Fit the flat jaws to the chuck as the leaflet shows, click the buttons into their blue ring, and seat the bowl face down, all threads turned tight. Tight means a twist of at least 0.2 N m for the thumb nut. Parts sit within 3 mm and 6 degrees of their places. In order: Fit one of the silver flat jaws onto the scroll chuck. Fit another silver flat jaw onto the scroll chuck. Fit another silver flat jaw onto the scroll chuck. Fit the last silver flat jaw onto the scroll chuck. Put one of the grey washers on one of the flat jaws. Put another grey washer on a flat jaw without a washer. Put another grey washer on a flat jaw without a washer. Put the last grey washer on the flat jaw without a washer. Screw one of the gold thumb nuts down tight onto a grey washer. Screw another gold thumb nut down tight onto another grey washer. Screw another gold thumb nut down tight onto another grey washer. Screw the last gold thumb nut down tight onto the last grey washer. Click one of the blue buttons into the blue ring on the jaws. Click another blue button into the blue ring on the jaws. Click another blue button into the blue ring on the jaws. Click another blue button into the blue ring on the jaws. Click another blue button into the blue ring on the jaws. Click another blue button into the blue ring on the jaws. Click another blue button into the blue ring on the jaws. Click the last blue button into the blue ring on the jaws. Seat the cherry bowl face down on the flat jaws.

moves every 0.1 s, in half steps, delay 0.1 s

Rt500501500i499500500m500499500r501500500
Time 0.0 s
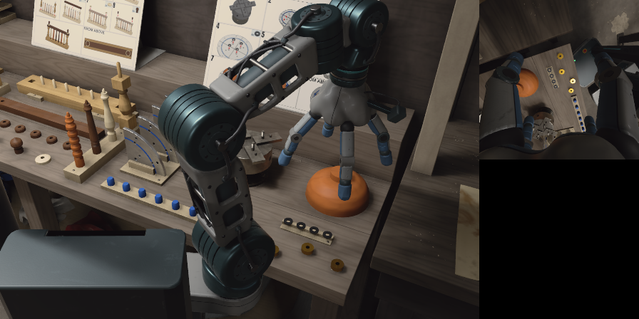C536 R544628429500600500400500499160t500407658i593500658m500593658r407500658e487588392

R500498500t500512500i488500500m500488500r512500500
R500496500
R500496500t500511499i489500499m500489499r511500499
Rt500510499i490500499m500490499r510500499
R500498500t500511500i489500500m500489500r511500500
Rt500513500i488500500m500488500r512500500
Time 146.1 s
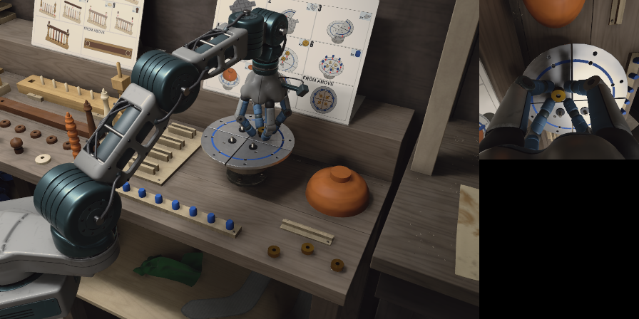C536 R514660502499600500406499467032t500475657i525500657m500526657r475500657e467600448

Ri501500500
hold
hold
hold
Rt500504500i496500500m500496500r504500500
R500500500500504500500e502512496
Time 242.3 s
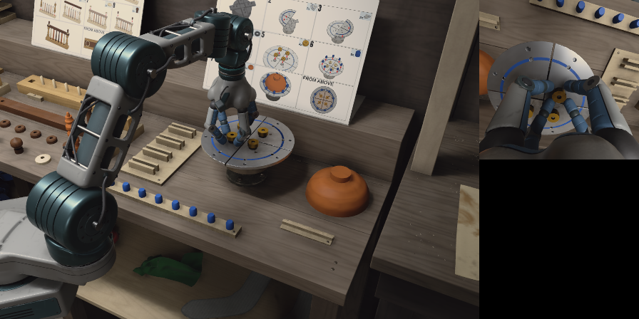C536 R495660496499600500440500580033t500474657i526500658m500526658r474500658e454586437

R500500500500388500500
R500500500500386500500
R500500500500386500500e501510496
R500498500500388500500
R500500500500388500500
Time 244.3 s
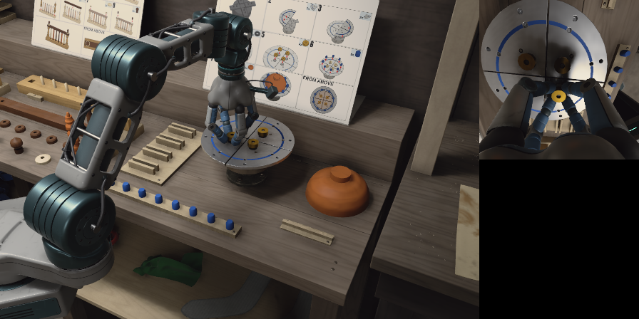C536 R495660496500600500406500466022t500479658i520500658m500520658r479500658e454588437

R500500500500610500500t500517491i472500483m500474484
R500498500500614500500
R500498500500614500500m500475485e500502498
R500498498500614500500
R500498498500612500500
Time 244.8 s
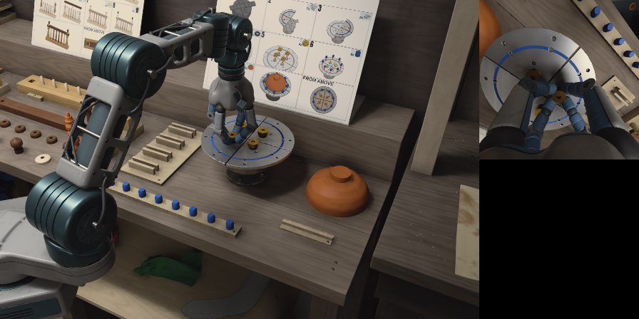C536 R495661496500600500420500560019t500480657i519500658m500519657r480500657e453587437

R500498498500612500500
R500498498500614500500
R500498498500614500500
R500498498500614500500
R500498498500614500500e500502500
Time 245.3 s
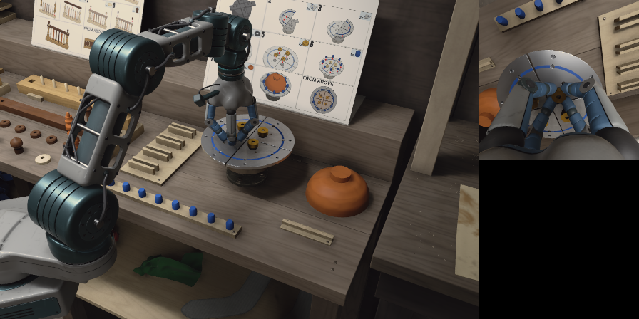C536 R495661496500600500510500600019t500480657i519500658m500519657r480500657e453585438

R500498498500614500500
R500498498500612500500
R500498498500612500500
R500498498500614500500
R498498498500614500500
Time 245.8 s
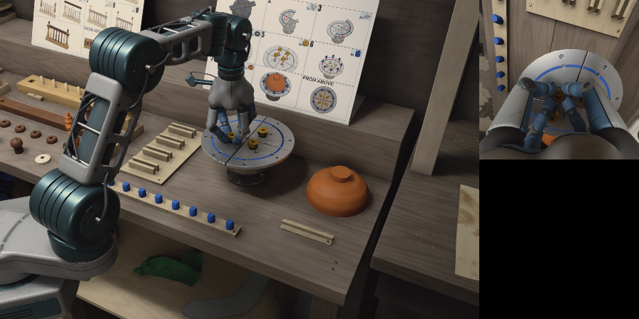C536 R495661496501600500590500544019t500480657i519500658m500519657r480500657e453585438

R498496498500612500500
R498496498502612500500
R498498498502614500500e501498496
R498496498500614500500i473501483r527501484
R498496498500612500500i473501483r527501484
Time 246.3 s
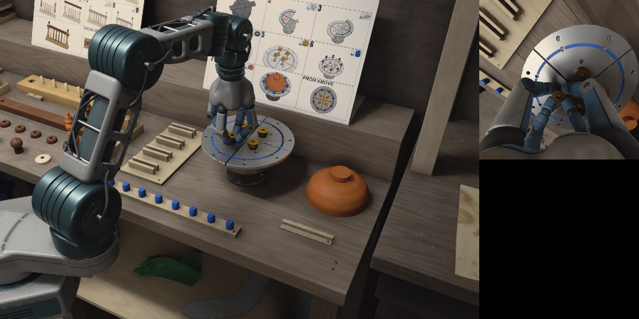C536 R495661496500600500584500445019t500480657i519500658m500519657r481500657e453584438

R498496498500612500500i473501483r527501484
R498496498500614500500i473501483r527501484
R498496498500606500500i472502483r527502484
R498496500500568500500i472502483r527502484
R498496500500526500500i472502483r527502484
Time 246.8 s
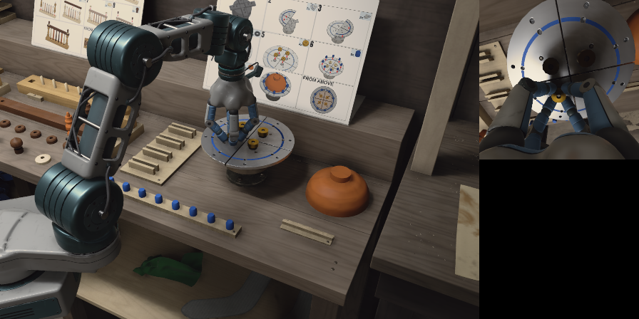C536 R495661496500600500503500400019t500480657i519500658m500519657r481500657e452582439

Ri473502484r527502484
Rt500514493i476502486m500479488r523502487
Rt500516492i474502485m500477487r525502485
Rt500508496i486501493m500488494r513501493
R498496500500498500500t500501500i499500500m500499500r501500500
R498496500500496500500t500498500i502500500m500502500r498500500
R498498500500494500500t500496500i504500500m500504500r496500500
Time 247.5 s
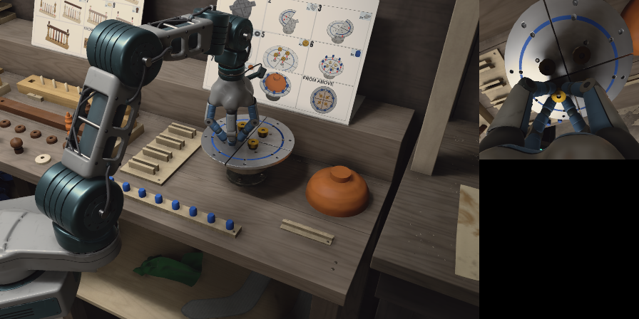C536 R495661496500600500498500400022t500479657i520500658m500520658r479500658e452582439

R500498500500474500500t500496499i503500499m500504499r496500499
R500500498500436500500i502500499e505508495
R500502498500406500500t500499500i503500499r497500500
R500502498500392500500m500502500
R500500502500388500500t500499501i502500500
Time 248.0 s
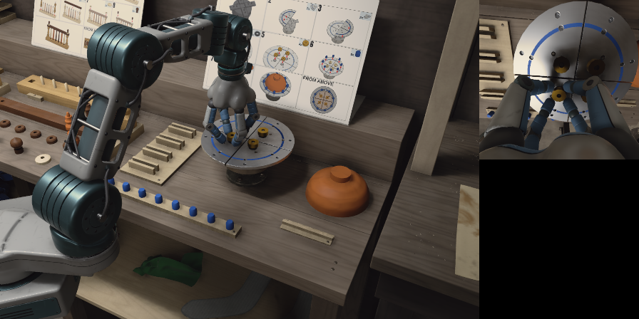C536 R495660496500600500547500412030t500475657i525500657m500524657r475500657e452583439

R500502500500386500500
R500502498500386502500
R500500500500386502500
R500500502500388500500e502508498
R500500500500388500500
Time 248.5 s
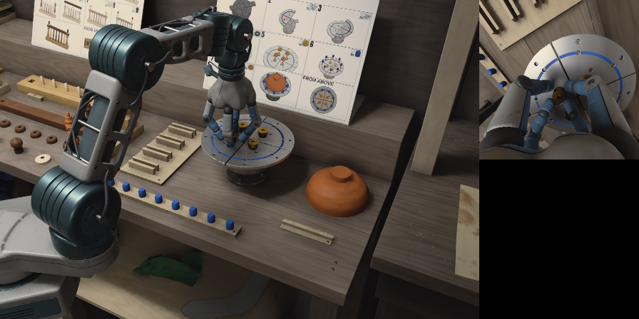C536 R495661496500600500600500495033t500474657i526500657m500526657r474500657e453584438

R500498498500388500500
R500498500500386500500
R500500500500386500500
R500500500500388500500
R500500500500388500500
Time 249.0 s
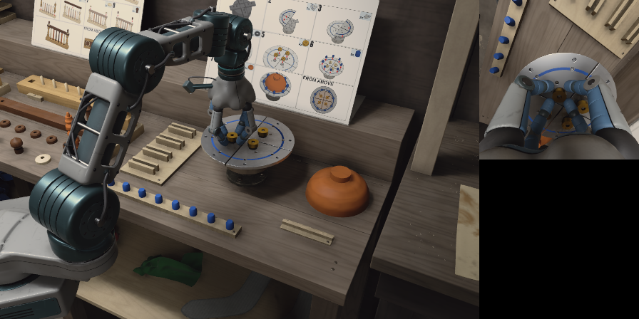C536 R495660496500600500556500583033t500474657i526500657m500526657r474500657e453585438

R500500500500386500500e501510494
R500500500500386500500
R500500498500388500500
R500500502500388500500
R500500500500388498500
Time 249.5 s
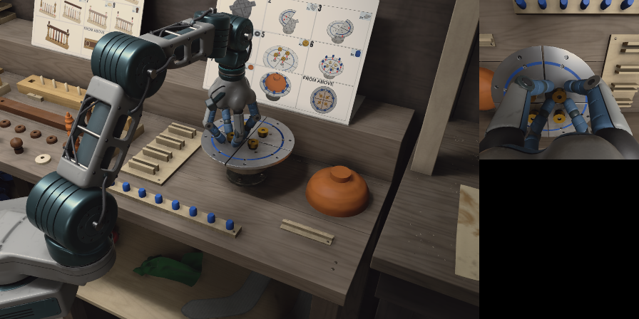C536 R495661496500600500459500591033t500474657i526500657m500526657r474500657e454587437

R500500500500386498500
R500500500500386500500
R500500500500388500500
R500500500500388500500e502510498
R498498500500386500500
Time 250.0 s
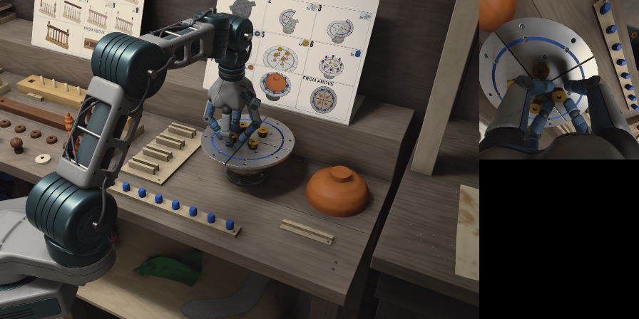C536 R495661496500600500401500513033t500474657i526500657m500526657r474500657e454587437

R498500500500386500500
R500500500500412500500
R500500500500456500500
hold
R500500500
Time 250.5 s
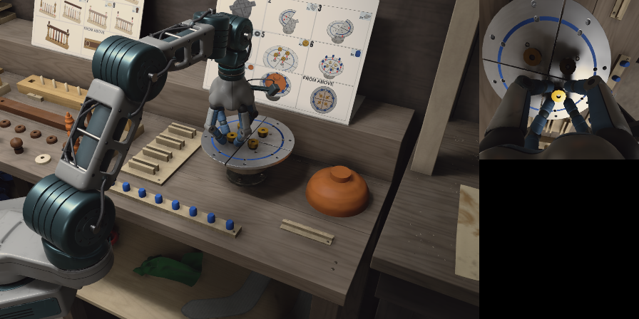C536 R495661496500600500417500445033t500474657i526500657m500526657r474500657e454588437

hold
Rt500505500i495500500m500496500r505500500
hold
R500500500500502500500t500505500i495500500r505500500
R500500500500504500500t500500499i495500500m500496501r505500500
R500500500500506500500i499500500m500496501r500500499
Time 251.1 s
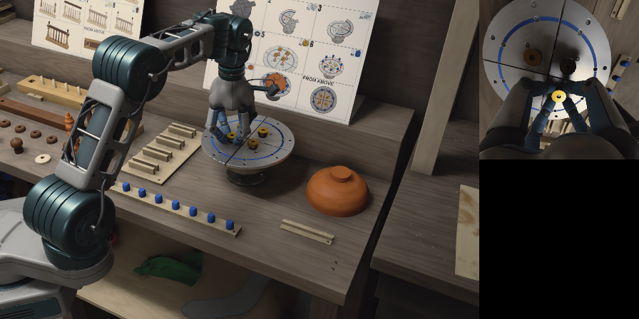C536 R495661496500600500416500446025t500478658i522500658m500522657r478500658e454588437

R500500498500506500500m500498501
R500500500500510500500t500508497i489500495m500492495r511500495
R500500500500542500500t500515494i479500489m500482489r522500489
R500500500500578500500t500519491i473500484m500475484r529500484
R500498500500602500500t500517492r527500485
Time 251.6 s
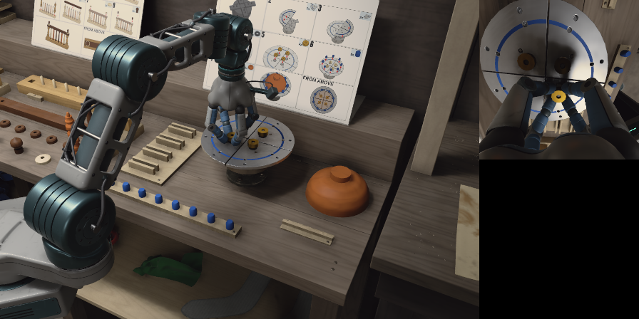C536 R495661496500600500406500466021t500479656i520500657m500520657r479500657e454588437

R500498500500610500500
R500498500500612500500e498498498
R500498498500614500500
R500498498500614500500
R500498498500614500500
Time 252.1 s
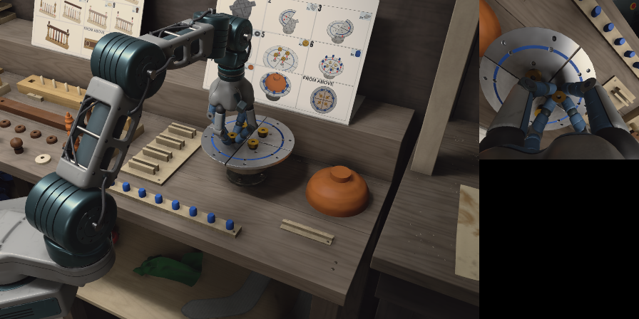C536 R495661496500600500420500560020t500480656i519500657m500519657r480500657e453587437

R500498498500614500500e502502502
R500498498500614500500
R500498498500612500500
R500498498500612502500
R500498498500614502500
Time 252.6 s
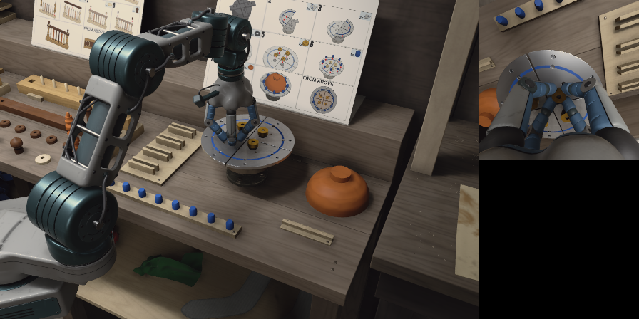C536 R495661496501600500510500600020t500480656i519500657m500519657r480500657e453586437

R500498498500614500500
R500498498500614500500
R498498498500612500500e500502498
R498496498500612500500
R498496498500614500500
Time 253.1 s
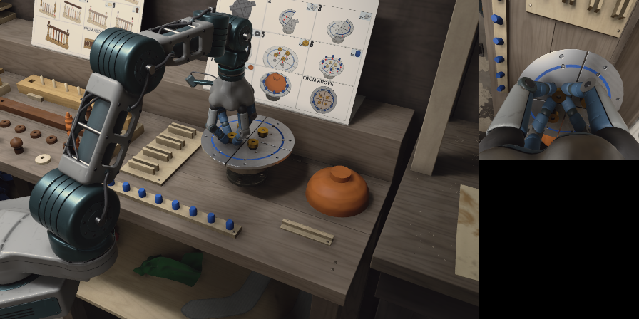C536 R495661496500600500590500544020t500480656i519500657m500519657r480500657e453585438

R498498498500614500500
R498496498500612500500
R498496498500612500500
R498496498500614500500
R498496498500614498500
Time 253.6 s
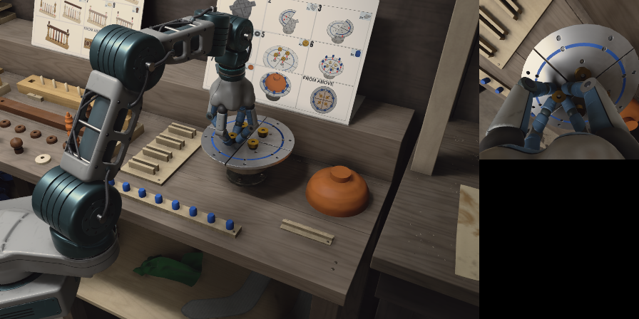C536 R495661496500600499584500446020t500480656i519500657m500519656r480500657e453584439

R498496498500612498500
R498496498500612500500e500500498
R498496500500606500500
R498496500500568500500
R498496500500526500500
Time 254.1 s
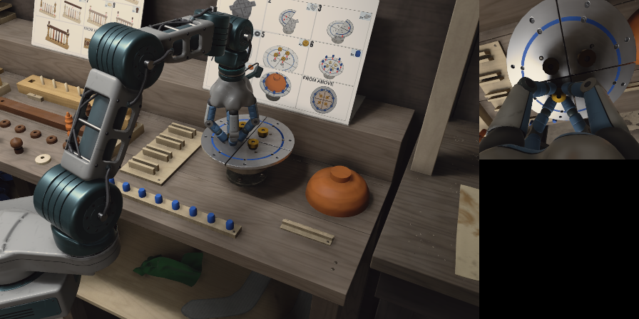C536 R495661496500600500503500400020t500480656i519500657m500519656r480500657e453583439

hold
hold
Rt500512495i480500490m499481490r520500490
R500496500500496500500t500504498i493500497m500493497r507500497
Rt500499500i501500500m500501500r499500500
R500498500500488500500t500497500i503500500m500503500r497500500
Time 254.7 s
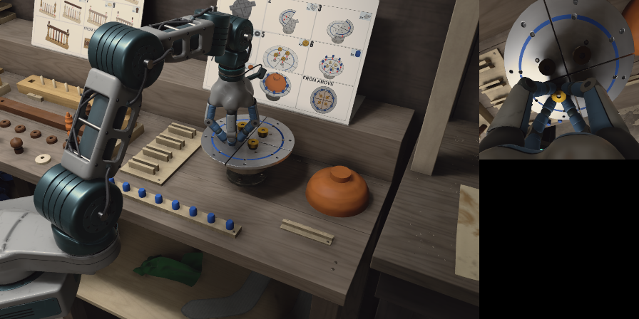C536 R495661496500600500499500400021t500480657i520500657m500520657r480500657e453583439

R498498500500452500500i503500499m500503499
R498500498500412500500r498500499
R500500498500388500500t500499500
R500500500500380500500
R500502500500378500500i502500500m500501500r499500500
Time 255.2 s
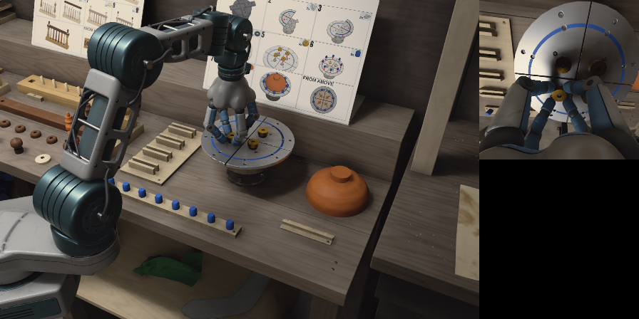C536 R495661496500600500551500414028t500477657i523500657m500523656r476500657e452583439

R500502500500378500500t500499500i502500501m500502501r498500501
R500500500500380500500e503510494
R500500500500380500500t500499501m500502501
R500500498500378500500
R500500500500378500500t500499500
